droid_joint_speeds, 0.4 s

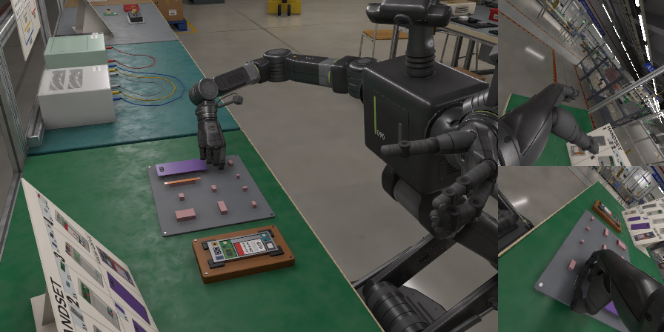R joints 88 65 -84 91 120 -70 -70, 481 -289 -5, 0 0 -100, 3 100 0, 21, tips 16 21 106, 17 71 107, 6 43 74, -10 40 66, -21 39 60. L joints 17 76 46 133 41 -95 133, 416 495 381, 99 -6 -15, -4 -99 11, 96, tips 15 12 123, 21 -106 124, 4 -106 125, -13 -107 122, -28 -104 102. Torso joints 180. Base. Camera 752 903 665, -26 -84 -48, -96 30 0

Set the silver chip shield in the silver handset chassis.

[0.01, 0.00, 0.01, 0.00, 0.00, -0.01, 0.00, 0.87, 0.001, 0.009, 0.000, 0.002, -0.015, -0.001, 0.000, 0.000, 0.000, 0.000, 0.000, 0.000, 0.000, 0.000, 0.000, 0.00, 0.00, 0.00, 0.00, 0.00, 0.00, 0.00, 0.00, 0.000, 0.000, 0.000, 0.000, 0.000, 0.000, 0.000, 0.000, 0.000, 0.000, 0.000, 0.000, 0.000, 0.000, 0.000, 0.000, 0.000, 0.000, 0.000]
